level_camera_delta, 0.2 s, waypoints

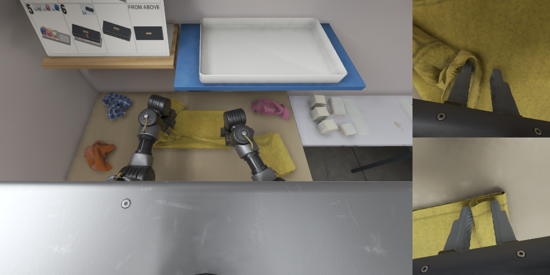R 111 733 339, 0 100 0, 0 0 -100, 26. L -192 731 405, 0 100 0, 46 0 89, 26. Base. Head 0 64. Camera 1519, 0 90 44, 100 0 0

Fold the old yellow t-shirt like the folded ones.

R500500506500500500500 L504500507500500500500 B500500500 E500500
